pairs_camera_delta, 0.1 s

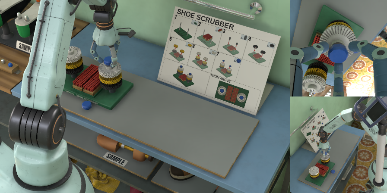R -131 -134 1759, 4 73 68, -54 59 -60, 41, tips 0 -28 147, 25 14 147, -25 14 146. Base. Camera 1274, -4 -74 -68

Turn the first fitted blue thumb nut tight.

position x=+0 y=+0 z=+0 grip=-5 thumb thumb_x=+0 thumb_y=+5 thumb_z=+0 index index_x=-4 index_y=-2 index_z=+0 middle middle_x=+4 middle_y=-2 middle_z=+0 | base forward=+0 left=+0 turn_left=+0.0
